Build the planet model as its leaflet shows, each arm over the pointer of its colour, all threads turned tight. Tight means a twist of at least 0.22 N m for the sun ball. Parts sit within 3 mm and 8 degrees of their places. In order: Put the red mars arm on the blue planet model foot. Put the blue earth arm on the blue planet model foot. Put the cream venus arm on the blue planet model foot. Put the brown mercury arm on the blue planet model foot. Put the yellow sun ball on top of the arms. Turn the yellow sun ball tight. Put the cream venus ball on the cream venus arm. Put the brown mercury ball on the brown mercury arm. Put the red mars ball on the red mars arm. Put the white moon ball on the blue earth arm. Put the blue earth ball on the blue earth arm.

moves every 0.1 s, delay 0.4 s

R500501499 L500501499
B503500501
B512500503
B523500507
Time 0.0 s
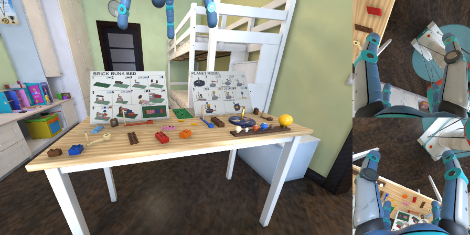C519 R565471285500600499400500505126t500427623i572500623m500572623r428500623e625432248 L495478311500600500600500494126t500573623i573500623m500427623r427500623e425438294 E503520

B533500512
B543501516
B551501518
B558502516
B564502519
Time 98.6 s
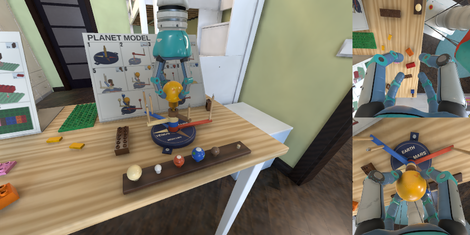C530 R496527327500600499567500425046t500470623i530500623m500529623r470500623e563472299 L447480285500600500591500459042t500527623i527500623m500472623r472500623e377436270 E500531

hold
R500501499499511500500
R500501499499523500500
R500501499500537500500e500499500
R500501499500547500500
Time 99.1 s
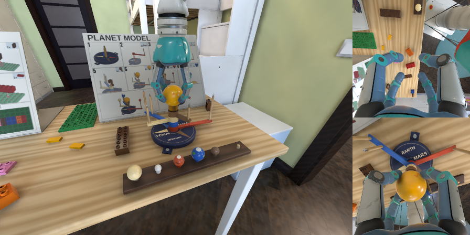C530 R496528327500600500567500425046t500470623i530500623m500529623r470500623e563472299 L447480285500600500591500459042t500527623i527500623m500472623r472500623e377436270 E500531

R500501499500552500500
R500501499500553500500
R500501499499553500500
R500501499499553500500m500480492r520499492e500499500
R500501499500554500500
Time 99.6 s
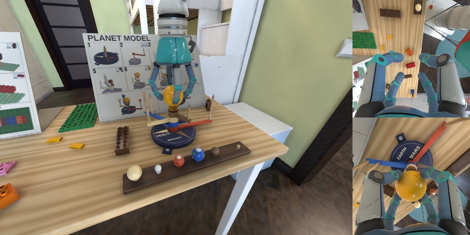C530 R496528327500600500503500400046t500470623i530500623m500529623r470500623e563473299 L447480285500600500591500459042t500527623i527500623m500472623r472500623e377436270 E500531

R500500499500554500500
R500500499499553500500
R500501499499553500500
R500500498500554500500
R500500498500554500500e500501500
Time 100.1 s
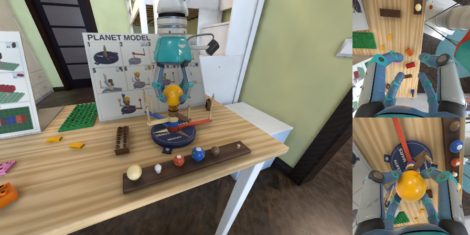C530 R496528327500600500418500443046t500470623i530500623m500529623r470500623e563472299 L447479285500600500591500459042t500527623i527500623m500472623r472500623e377436270 E500531

R500500499500553500500
R500500499500553500500
R500500499500553501500
R500500499500553501500e501502500
R500500499500553500500
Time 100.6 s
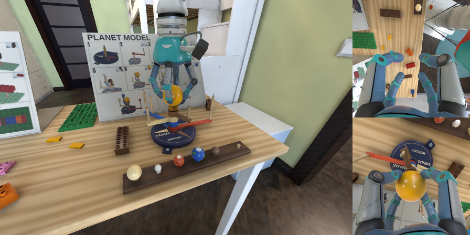C530 R496528327501600500407501537046t500470623i530500623m500529623r470500623e562474299 L447479285500600500591500459042t500527623i527500623m500472623r472500623e377436270 E500531

R500500499500554500500
R500500499500553500500
R500500499500553500500e500502500
R500500499500553500500
R500500499500553500500
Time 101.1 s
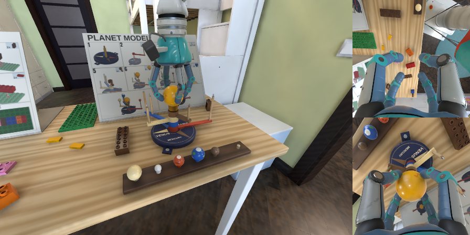C530 R496528327500600499480501598046t500470623i530500623m500529623r470500623e563475299 L447480285500600500591500459042t500527623i527500623m500472623r472500623e377436270 E500531

R500500499500553500500
R500500499501553500500e500502500
R500500499501553500500
R500500499500551500500i481499492m500480493r520499492
R500500499500542500500
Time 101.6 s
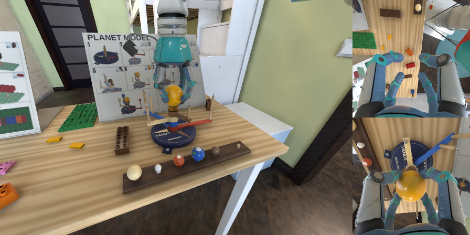C530 R496528327500600499570501571046t500470623i530500623m500529623r470500623e562477298 L447479285500600500591500459042t500527623i527500623m500472623r472500623e377436270 E500531

R500500499500530500500
R500500499500516500500e500499500
hold
R500500499500501500500
hold
